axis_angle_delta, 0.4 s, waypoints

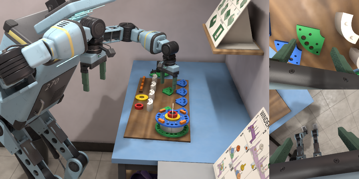R 411 -175 313, 0 0 -100, 0 -100 0, 110. L 477 484 51, -1 1 -100, -88 47 2, 84. Base. Camera 1046 -1215 841, -38 83 -42, 91 42 0

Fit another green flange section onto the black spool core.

right position: 0.0 0.0 0.0
left position: 0.6 -0.9 -1.8; rotation: -0.12 -0.43 0.89 0.6
base: 0.0 0.0 0.0
